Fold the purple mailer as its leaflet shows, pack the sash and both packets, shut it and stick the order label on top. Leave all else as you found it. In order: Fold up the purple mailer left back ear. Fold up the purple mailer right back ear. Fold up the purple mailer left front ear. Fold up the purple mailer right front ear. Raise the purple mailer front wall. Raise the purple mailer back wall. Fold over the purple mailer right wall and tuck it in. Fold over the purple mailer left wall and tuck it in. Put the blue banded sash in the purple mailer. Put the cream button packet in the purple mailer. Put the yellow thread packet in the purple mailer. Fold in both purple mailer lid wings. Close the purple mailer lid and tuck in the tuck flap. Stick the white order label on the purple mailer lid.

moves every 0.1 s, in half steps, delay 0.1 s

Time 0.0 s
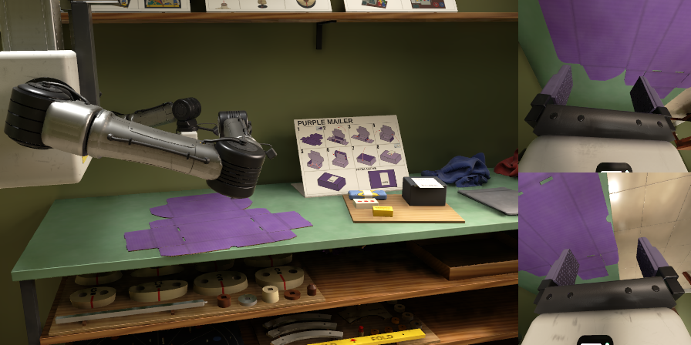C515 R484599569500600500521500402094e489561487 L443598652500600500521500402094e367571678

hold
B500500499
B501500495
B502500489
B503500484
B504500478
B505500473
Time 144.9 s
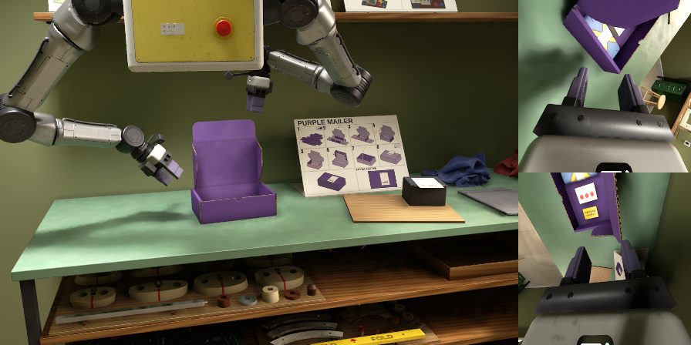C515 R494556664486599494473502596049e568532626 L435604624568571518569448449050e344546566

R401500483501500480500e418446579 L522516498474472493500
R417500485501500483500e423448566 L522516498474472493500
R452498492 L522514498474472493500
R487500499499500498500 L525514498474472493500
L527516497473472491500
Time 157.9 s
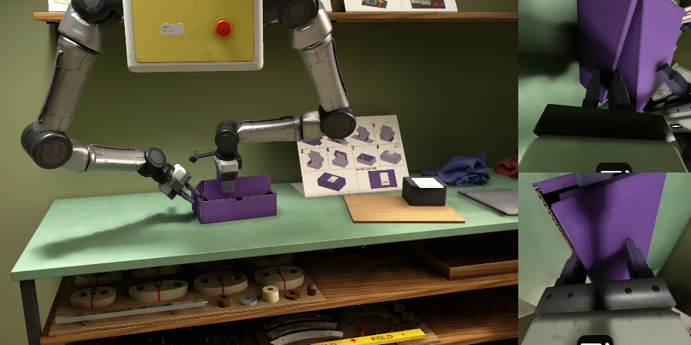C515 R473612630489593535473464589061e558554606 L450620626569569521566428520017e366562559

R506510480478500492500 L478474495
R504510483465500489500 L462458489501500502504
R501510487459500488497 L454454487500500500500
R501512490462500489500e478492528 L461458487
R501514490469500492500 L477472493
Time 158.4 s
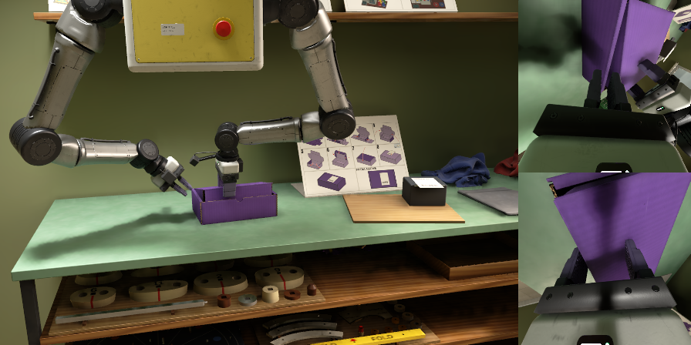C515 R474614625496599514471486595060e556554609 L442611624568570521567429520014e357557555

R502516492477500493500
R503518491488500496500
R503520491
R503518493
R501512497
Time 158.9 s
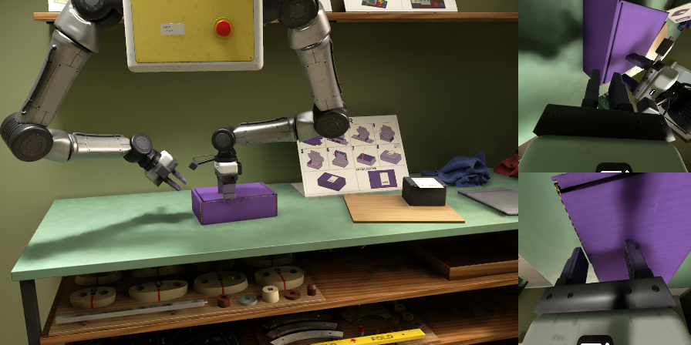C515 R475619623500600500471500596060e553554609 L440609624568570520567429520018e356556555

R500506500
hold
R500506500
hold
R502500506497500499471 L500500500501502502482
R513474532 L498498501503514508500
R529442560500500500500 L498494504507526515500
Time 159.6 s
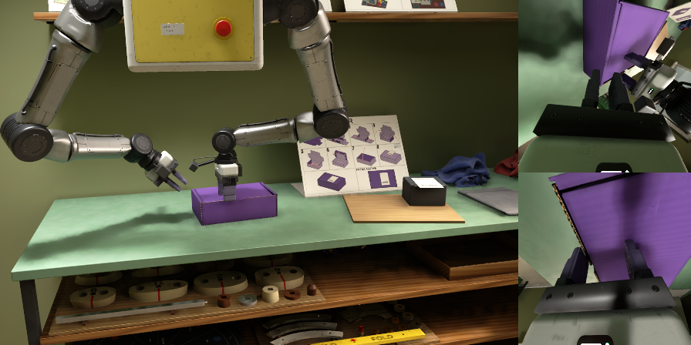C515 R475618624500600500471500596060e554554609 L440609623568571520568429519018e356556555

R553426564504502500500 L498492511511532517500
R572434546509506499500 L498494508509534518500
R592454517513512499500 L498496504508534516500
R604466500518514498500 L497494507508532516500
R612472493519516497500 L497494507509532518500
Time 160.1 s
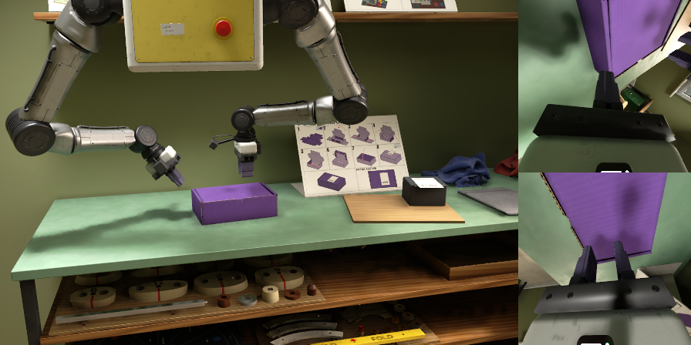C515 R493603635501600508476493597031e568544613 L440607625560580507580440491000e354555566

R612474490519516497500 L496494505509534518500
R611474491519516497500 L497494507508534516500
R611474491519516497500 L495494508508532516500
R612476493521516499500 L495494508509532518500
R613478491521514499500 L495492508509534518500
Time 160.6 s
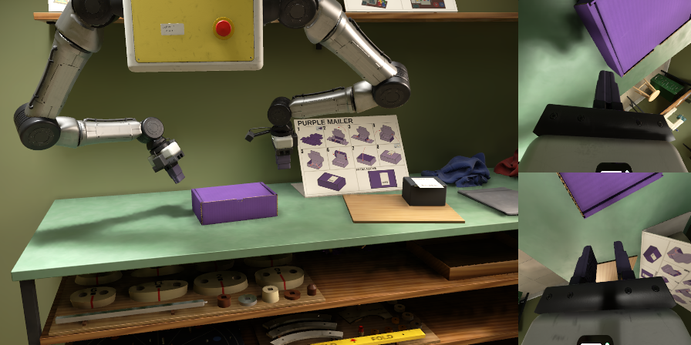C515 R523595633505597525490475596031e593531598 L438605627547588497581455462000e354553577

R613482491519514497500 L497492509509534518500
R613486491519516497500 L497494509509532518500
R615492490519516497500 L495494508508532516500
R615494490521516499500 L495492508508532516500
R615498490521516499500 L495492510509534518500
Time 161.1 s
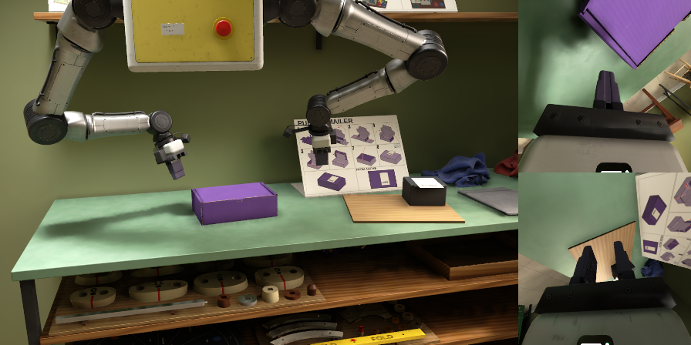C515 R553592631511590541503458591031e610511582 L437604629531595493571472435000e355551587

R615504490519516497500 L495494510509534518500
R615508490519516497500 L494494509509532518500
R614510489521516499500 L494492509509532518500
R614512489521516499500 L497492509510532515500
R615514490519516497500 L498492511508534516500
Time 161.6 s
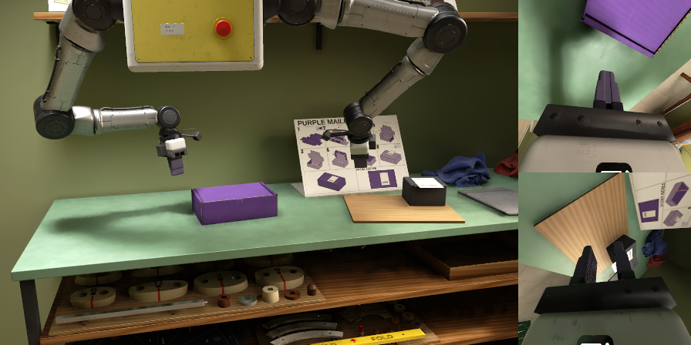C515 R584593629520581555515442580031e616494572 L436601632513599495551489415000e358549596

R613514491519516497500 L495492510509534518500
R614514489519516497500 L495492510508530516500
R613514487519516497500 L497496507506518510500
R614512489521516499500
R614512489521516499500
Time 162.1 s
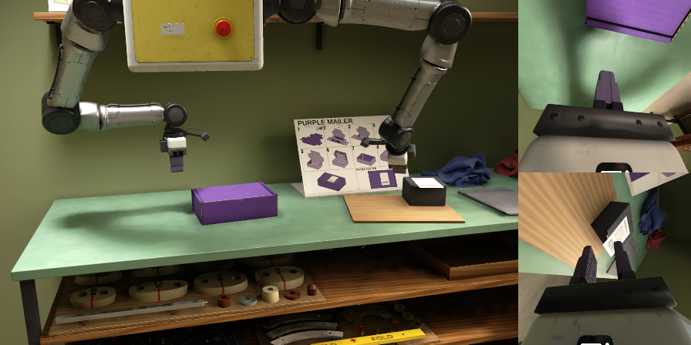C515 R618597627531568567525427563031e617490569 L435600634500600500530500405000e360547603

R605512490518516498500
R565508494511510498500
R522502498504504500500
hold
R500500500
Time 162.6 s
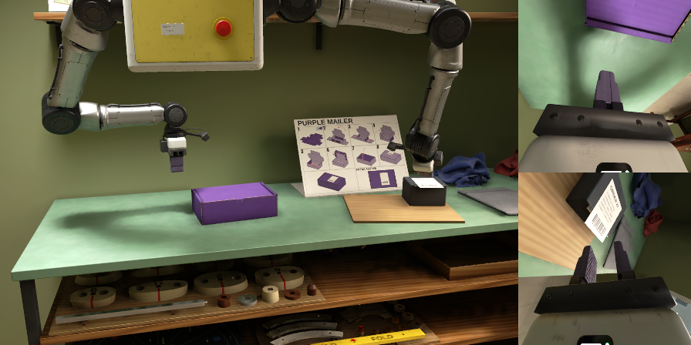C515 R632599625536562570529421555031e617492569 L435600634500600500530500405000e360547602

hold
R501504502502502499500
R503516505512502492500
R505530508525500487500e487560506
R505538508528500484500e481576512
R505536511530500483500e477580508
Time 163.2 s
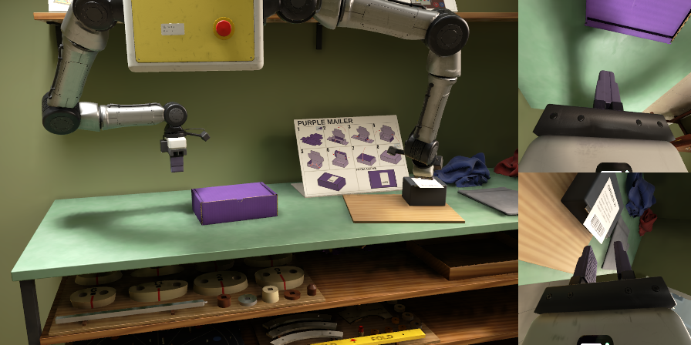C515 R633602626539554575525416547031e615498570 L435600634500600500530500405000e360547602

R505536508530500483500
R507536507531500485500
R510538512531502485500
R512536519528502484500
R516526528519500488500
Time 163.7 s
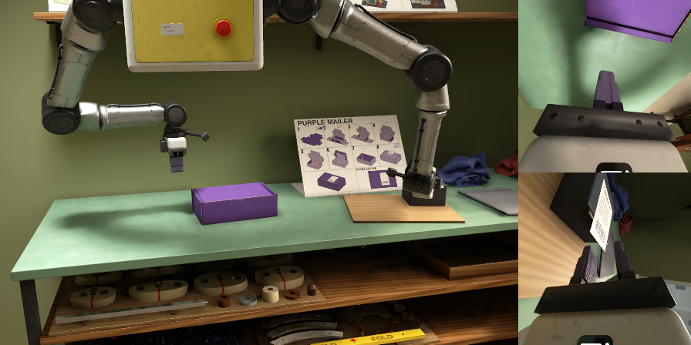C515 R636613630546522586511402519031e604526571 L435600634500600500530500405000e360547602

R520514535510500494500
R522506538505502497500
R519504533
R511504521
hold
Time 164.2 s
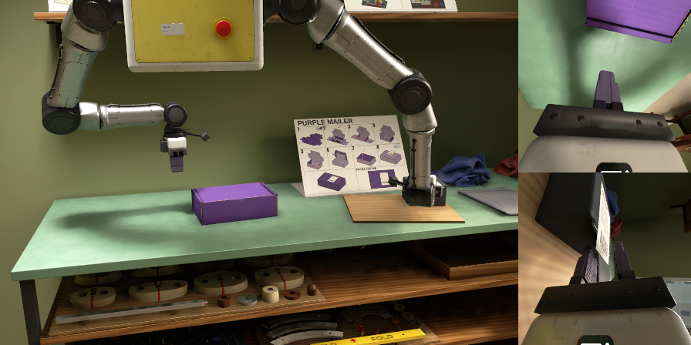C515 R640616638546513588506401512031e598534575 L435600634500600500530500405000e360547602

hold
hold
R500498500500500500470
hold
hold
hold
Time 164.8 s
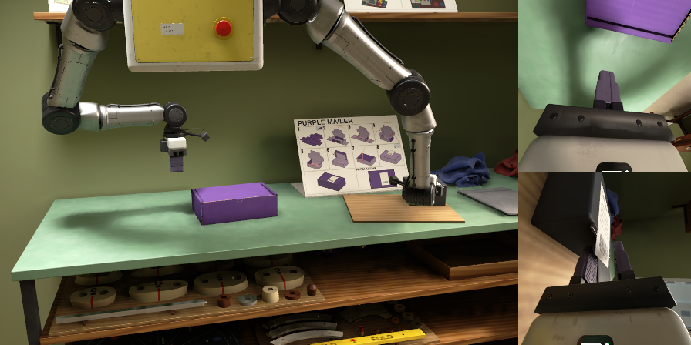C515 R640616639547513587507401512028e598534576 L435600634500600500530500405000e360547602

hold
hold
hold
hold
R498490497 L506498501
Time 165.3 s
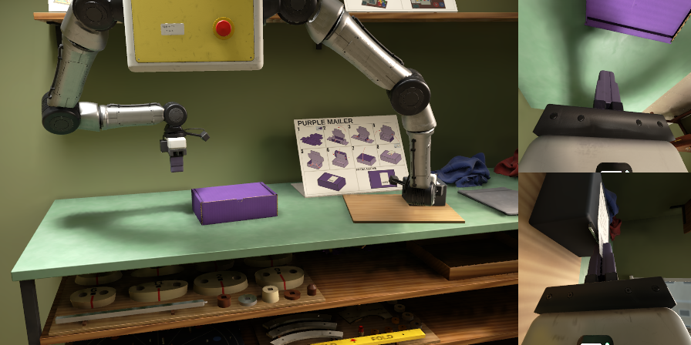C515 R640615639547512588506401511000e598534576 L435600634500600500530500405000e360547602

R496464493 L518498505
R495440492 L527498509
R487430491 L533498510
R461442492500496500500 L530498509
R425464494500494500500 L527498509
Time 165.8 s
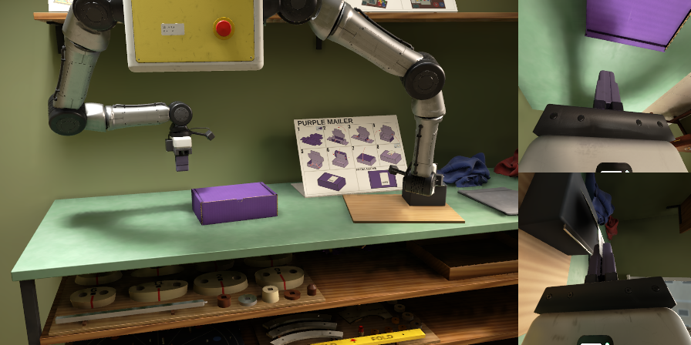C515 R638603637547514587506401512000e608518572 L441599636500600500530500405000e366549605

R400484495500492500500 L527498509
R391494496500492500500e501496502 L528498510
R389498497501492502500e496508505 L528498510
R387500499503492501500e492516503 L530498509
R386502497502492499500 L529498508
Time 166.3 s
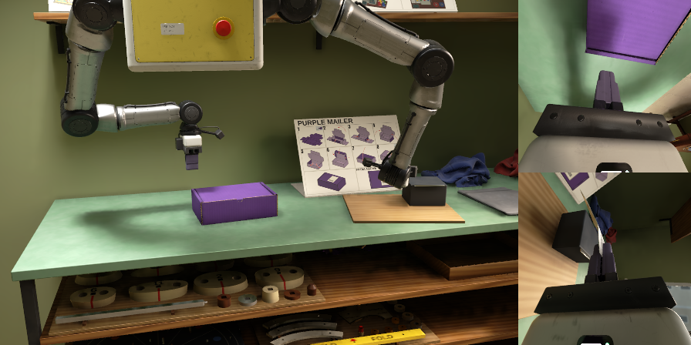C515 R611600635541514590506401513000e609517571 L448599639500600500530500405000e373550609

R387502494500492500500 L529498508
R390500495500492500500 L528498510
R389500497500492500500 L528498510
R389500497500492500500 L530498509
R389500497502492499500e475540509 L530498509
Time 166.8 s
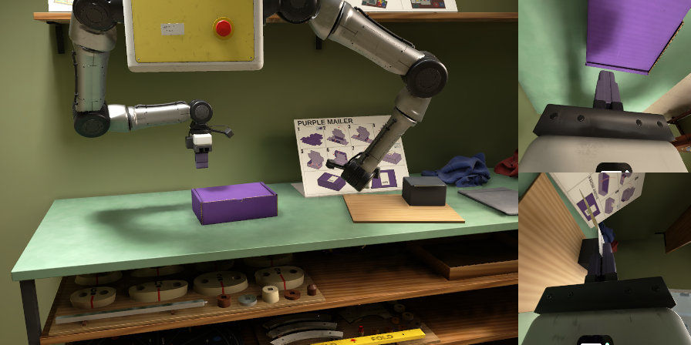C515 R584600634535514592505401513000e606523571 L455599641500600500530500405000e379551611

R391500496502492499500 L530498509
R389498497501492502500 L528498510
R388500496500492500500 L527498509
R390502495500492500500 L529500508
R390500495500492500500e454552510 L530498509
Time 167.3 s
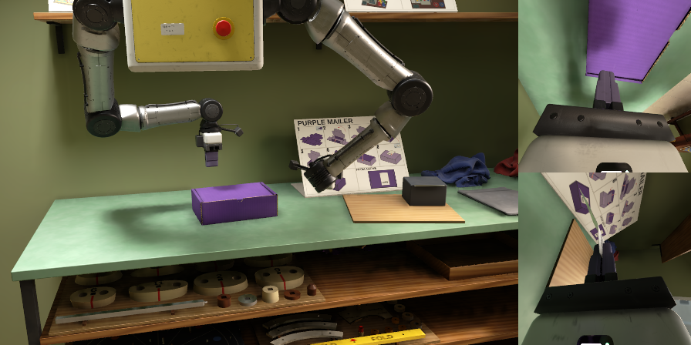C515 R552600632528514595504401513000e595539573 L463598644500600500530500405000e388551615

R391500496500492500500e449550514 L528498510
R390500499500492500500e445552511 L528498510
R388500496500492500500e440552510 L528498510
R388500496501492502500e437550509 L529498508
R391500496501492502500e433546510 L530498509
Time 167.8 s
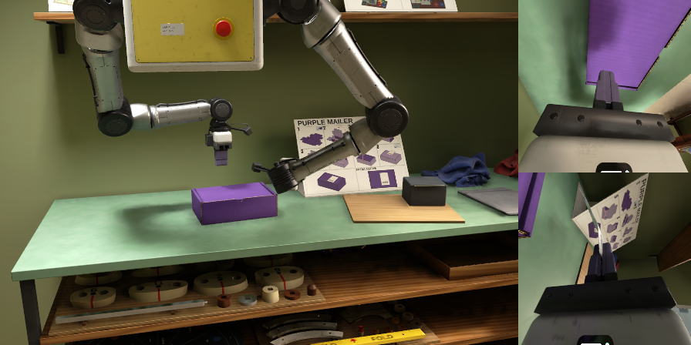C515 R525600631522514597503401513000e583550575 L470598646500600500530500405000e394551617

R391500496500492500500e430544509 L530498509
R390500495500492500500e427542509 L528498510
R393508500500492500500e423540509 L527498509
R401522509500492500500e419536511 L530498509
R428524510e438524511 L524498508
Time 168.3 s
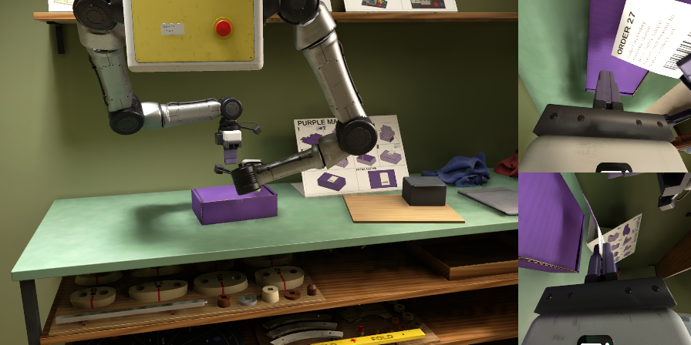C515 R496600630516513598502401513000e564562577 L478597649500600500530500405000e402550619

R468512506
hold
R502500499
R500500500
R498510501 L499506498
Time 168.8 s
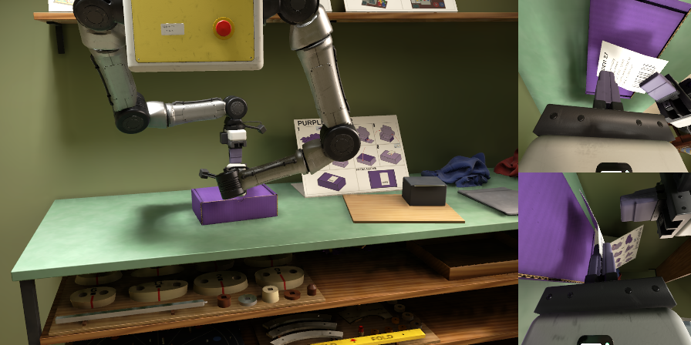C515 R487603631514513598502401513000e555565578 L481597650500600500530500405000e405550620

R501526502497500499500 L498514497500502500500
R500536500 L500526496
R501538497 L499538498
R501536494 L500550500
R502536492 L500558500
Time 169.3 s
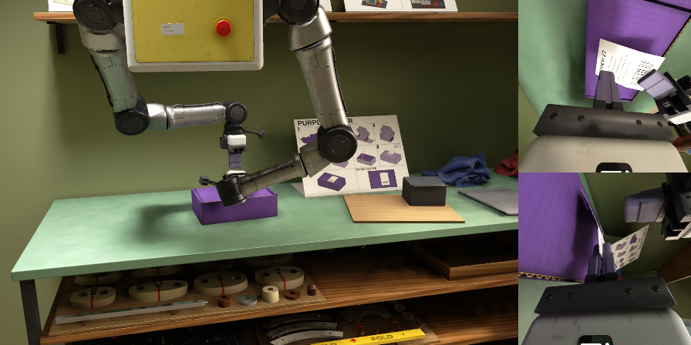C515 R487610631514514598502401514000e553566578 L481602649500600500529500404000e406551618

R503528493 L500558500
L500552500
L500542500
R500500500 L500532500
L500520500
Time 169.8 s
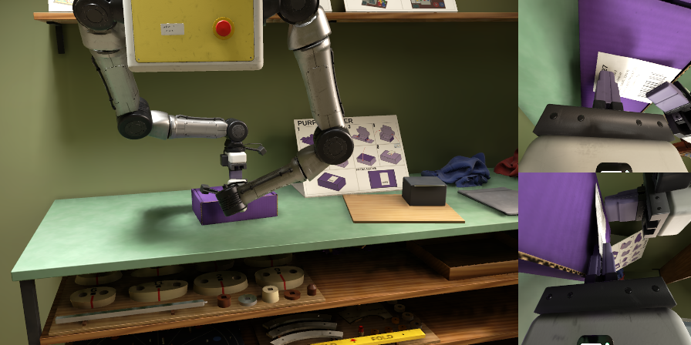C515 R487615630514514598502401514000e551567577 L481617649500600500529500404000e409554615

L500508500
hold
hold
R500500500501498502514
hold
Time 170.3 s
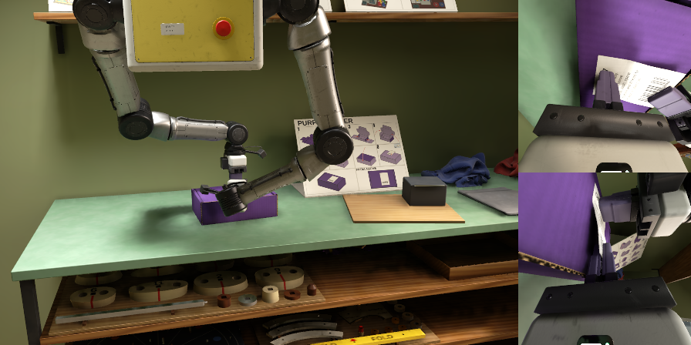C515 R487615630514514598501401514000e550567577 L481618649499600500529500404000e409554615

hold
hold
R500500500498500501500
hold
R503502486
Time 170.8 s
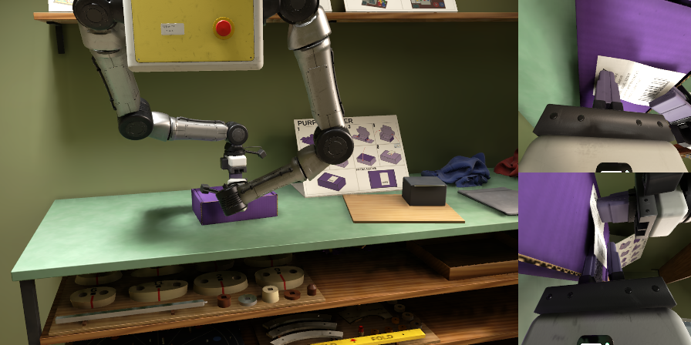C515 R487615630513514598501401514012e551566577 L481618649500600500529500404000e409554615

R511496465
R518488439
R524478416e535490466
R538464433497500502500
R561456458491500501500
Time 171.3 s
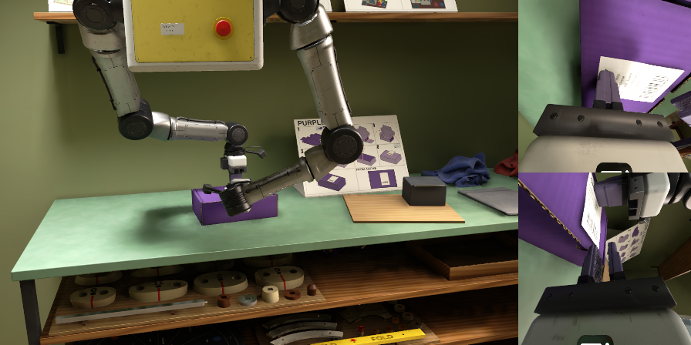C515 R492610616513516598502401516014e559564570 L481618650500600500529500404000e409554615

R582456480487500501500 L500500496
R593458500482500502500 L500488493
R595460511481500503500e598438508 L507484477
R596460512481500503500e596430512 L516490451
R575470509485500503500e572440508 L517508444
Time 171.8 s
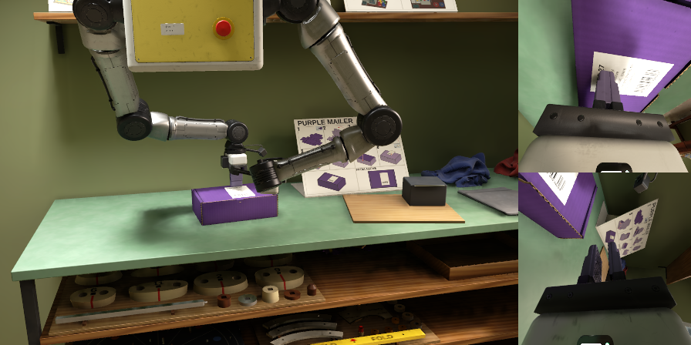C515 R513600615512530595504405530014e579553569 L482616646500600500529500404000e408554614

R537486502 L511522465
L501522490
L496512500
L497502499
L497486495
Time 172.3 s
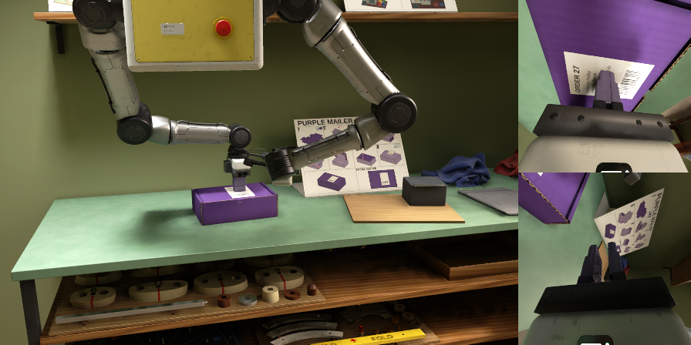C515 R521597616512535593505406534014e588545571 L484619640500600500529500404000e410557611

L503482479
L515490453e498508489
L518508446e503510482
L509522466
L502524492
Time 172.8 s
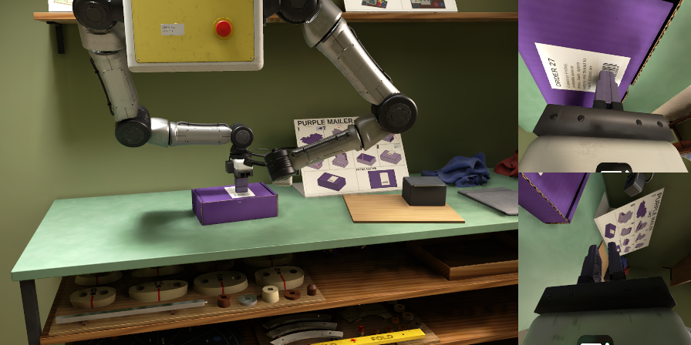C515 R521597616512535593504406534014e588545570 L487619631500600500529500404000e409558608

hold
L501510502
hold
hold
R522488498493500500540 L493470500500500500540
R543474496485500503540 L480434499500500500540
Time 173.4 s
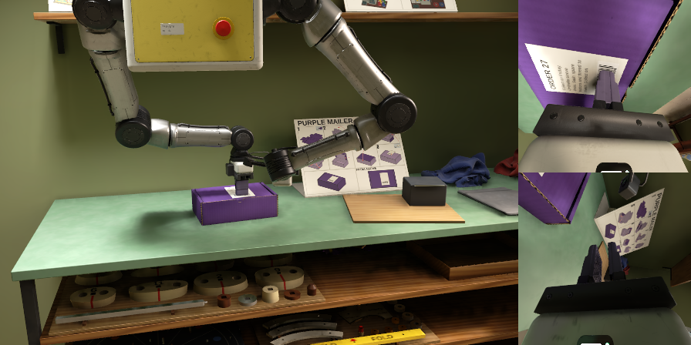C515 R520597616512535593505406535014e588546570 L486619630500600500529500404000e410558607

R553468497481500503540 L456426498499500498540
R547472499482500502540 L429442493500500500540
R526484500489500502540 L411454491500500500540
R509496499496500500536 L408458490500500500540
R500500500 L406460491498500501540
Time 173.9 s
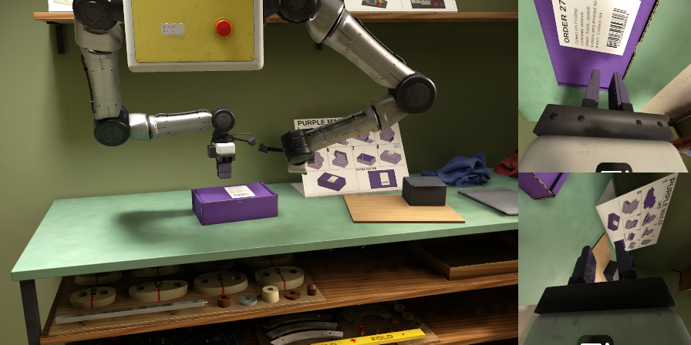C515 R531591616511548587506412547038e599533570 L471603629501600500529500404022e394557608

L406460491498500501540
L408460490500500500540
L414464488500500500540
L446478494
L482492497
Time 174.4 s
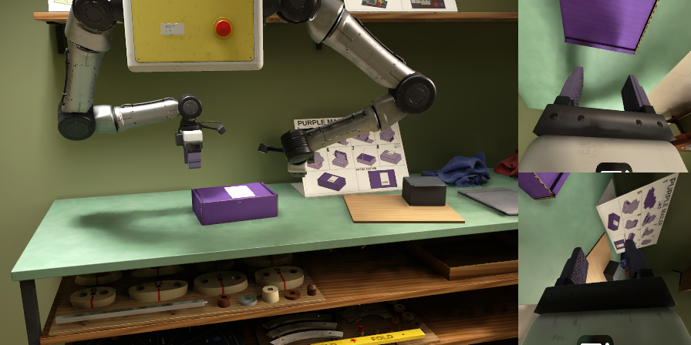C515 R531591616511548587506412547060e599533571 L447592626501600500529500404072e368551604

hold
hold
L498500501
hold
hold
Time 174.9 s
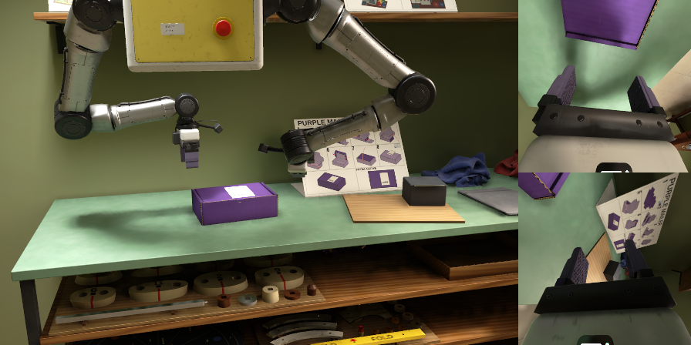C515 R531591616511548587506412547060e599533571 L447592626501600500529500404085e368551604

hold
hold
hold
hold
hold
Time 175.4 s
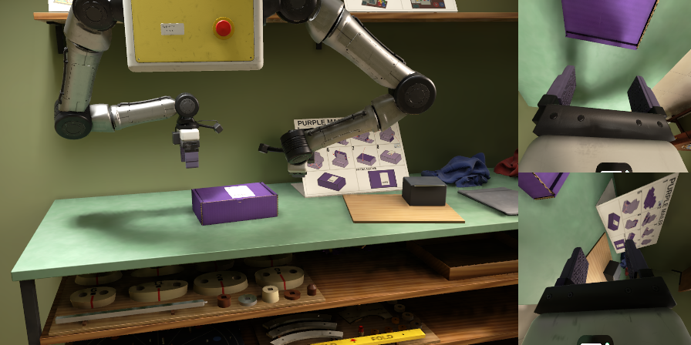C515 R531591616511548587506412547060e599533570 L447592626500600500529500404085e368551604

hold
hold
hold
hold
hold
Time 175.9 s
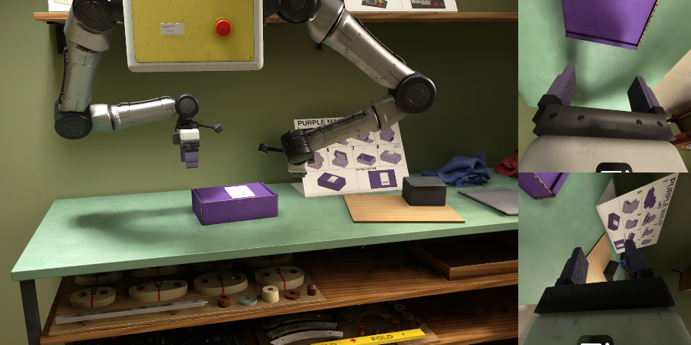C515 R531591616511548587506412547060e599533570 L447592626500600500529500404085e368551604

done
